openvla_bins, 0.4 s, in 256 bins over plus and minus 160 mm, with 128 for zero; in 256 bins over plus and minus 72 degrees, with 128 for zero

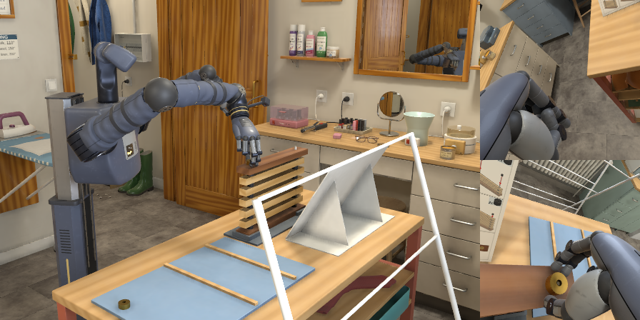R 35 0 1640, 0 96 26, 36 25 -90, 33, tips 15 23 124, 24 70 125, 6 71 125, -10 41 63, -22 39 58. L -30 -171 2209, 3 97 25, -99 -2 17, 0, tips 21 -44 80, 17 -47 124, 6 -44 74, -10 -40 66, -22 -39 60. Base. Camera 687, 0 -97 -26

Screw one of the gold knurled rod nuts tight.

128 128 127 128 52 108 88 128 128 128 128 128 128 128 128 128 128 128 130 128 128 129 128 128 128 128 128 128 0 128 128 128 128 128 128 128 128 128 128 128 128 128 128 128 128 128 128
